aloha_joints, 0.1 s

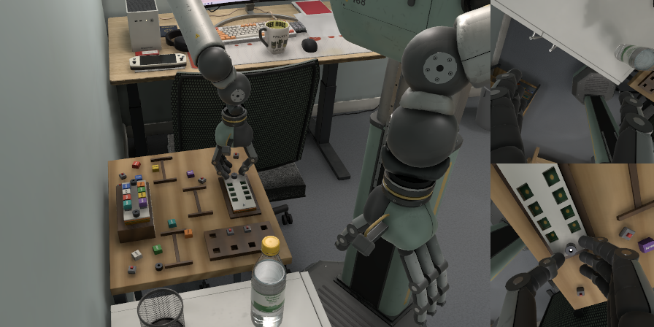R joints 72 54 -119 125 -57 -33 -158, 297 -247 857, 0 0 -100, 67 -74 0, 19, tips 0 -19 145, 23 17 147, 0 17 147, -23 17 147. L joints -51 133 38 114 -61 15 -121, 484 308 1095, 0 0 -100, 0 -100 0, 126, tips 0 76 145, 23 -74 147, 0 -74 147, -23 -74 147. Torso joints 871. Camera 935 525 1629, -53 -60 -60, -76 65 1
[-0.881, 2.327, 0.670, 1.993, -1.062, 0.270, -2.103, 1.00, 0.000, 0.076, 0.145, 0.023, -0.074, 0.147, 0.000, -0.074, 0.147, -0.023, -0.074, 0.147, 1.251, 0.947, -2.081, 2.185, -0.999, -0.582, -2.758, 0.15, 0.000, -0.019, 0.145, 0.023, 0.017, 0.147, 0.000, 0.017, 0.147, -0.023, 0.017, 0.147, 0.871]

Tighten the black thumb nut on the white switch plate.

[-0.882, 2.327, 0.670, 1.993, -1.062, 0.270, -2.103, 1.00, 0.000, 0.076, 0.145, 0.023, -0.074, 0.147, 0.000, -0.074, 0.147, -0.023, -0.074, 0.147, 1.251, 0.947, -2.081, 2.185, -0.999, -0.582, -2.757, 0.08, 0.000, -0.015, 0.145, 0.023, 0.012, 0.147, 0.000, 0.012, 0.147, -0.023, 0.012, 0.147, 0.871]
